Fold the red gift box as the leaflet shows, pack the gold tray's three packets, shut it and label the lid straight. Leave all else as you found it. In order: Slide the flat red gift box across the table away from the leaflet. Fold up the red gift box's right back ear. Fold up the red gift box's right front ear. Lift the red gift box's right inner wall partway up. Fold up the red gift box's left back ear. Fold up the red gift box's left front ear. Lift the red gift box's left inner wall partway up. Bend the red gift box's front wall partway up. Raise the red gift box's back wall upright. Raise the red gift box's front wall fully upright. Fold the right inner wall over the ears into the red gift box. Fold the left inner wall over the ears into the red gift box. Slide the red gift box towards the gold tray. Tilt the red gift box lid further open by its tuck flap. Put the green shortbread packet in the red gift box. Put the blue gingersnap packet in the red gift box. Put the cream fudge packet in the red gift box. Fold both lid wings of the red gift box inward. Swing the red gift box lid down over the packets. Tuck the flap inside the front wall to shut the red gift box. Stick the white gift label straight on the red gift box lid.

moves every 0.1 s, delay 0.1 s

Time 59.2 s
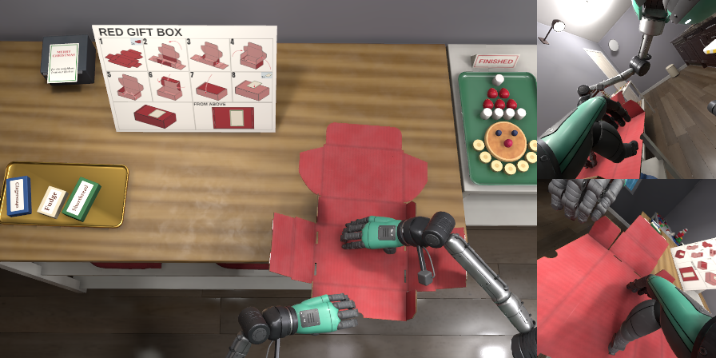C571 R560822317496600502401496512096t513489622i521605625m504606625r488607622l472603603e642790255 L540811272557582509419558486035t515479624i521429625m504430625r487429621l473427609e454808198

Rt500503501 L501527512500477499500t500500501i500501500m499500500
Rt501503501 L501514518500480501500t500496500i500502500m500501500
Rt499503501 L501505522499484501500t500501500i500499500m500499500
L502496521498489503500
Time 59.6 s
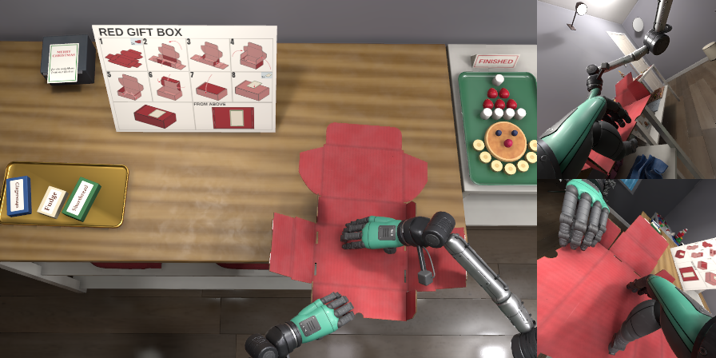C571 R560822317496600502401496512096t513489622i521605625m504606626r488607622l472603603e642790255 L541823276553580527429560463030t515476624i521431625m504431625r487429621l473427609e460810183

Rt500503501 L502490517497493505500t499501500
Rt500503501 L503483512495498508500t496498500
Rt501503501m503490502 L503478509493501510500t495495500
Rt500503501m504490502 L503476512492501512500t494492499
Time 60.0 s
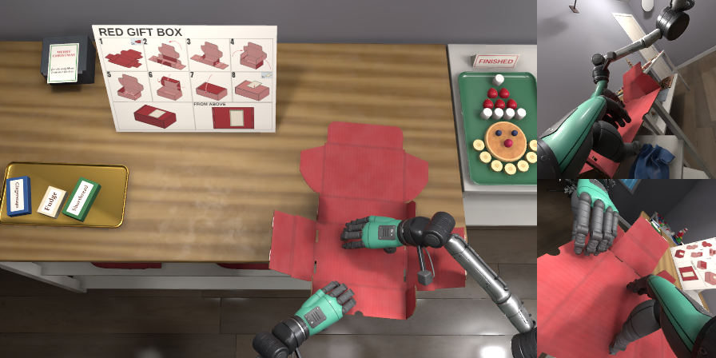C571 R560822317496600502401496512096t512489622i521605625m502606626r488607622l472603603e642790255 L542820282544585529430553453038t519483625i521430625m504430625r487429621l473427609e464813188

Rt501503501 L504478516491498514500t493489499
Rt500503501m505490503 L504482521490494515500t493488498
Rt501503501m505490503 L504486524489492514500t494488498
L503491525490490513500t495489498
